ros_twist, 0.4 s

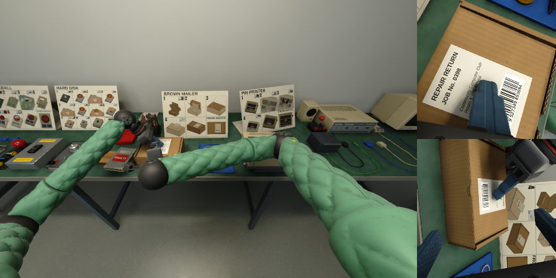R 565 214 169, 80 27 -53, 50 17 85, 110. L 719 258 101, 10 -57 -82, -98 -18 0, 0. Base. Head 0 40. Camera 147 5 626, 76 0 -65, 0 -100 0

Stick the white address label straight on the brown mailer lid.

right_twist: {linear: {x: -0.001, y: 0.000, z: 0.001}, angular: {x: 0.00, y: 0.00, z: 0.00}}
right_gripper: {position: 0.110}
left_twist: {linear: {x: -0.089, y: -0.001, z: 0.005}, angular: {x: 0.00, y: 0.00, z: 0.00}}
left_gripper: {position: 0.000}
cmd_vel: {linear: {x: 0.000, y: 0.000}, angular: {z: 0.000}}
head: {pan: 0.00, tilt: 0.00}
